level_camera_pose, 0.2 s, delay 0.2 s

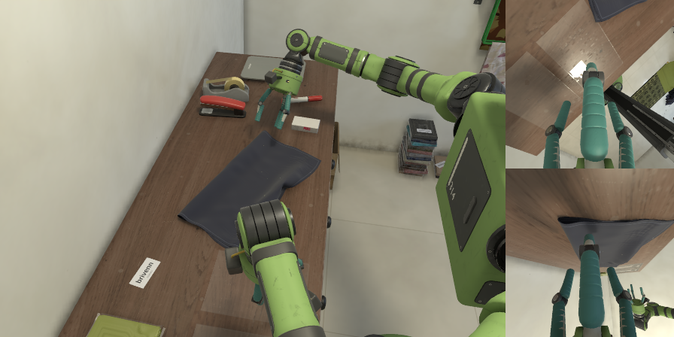R 59 696 1013, -32 80 -51, 95 29 -13, 67. L 34 637 456, 6 94 35, 36 -34 87, 75. Camera 769, 1 65 76, 100 -1 0
R515674503468580449595529487067 L508659364506594535536466587075

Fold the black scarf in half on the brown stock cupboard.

R518678503486596477599513494067 L508659364506594534537467587075
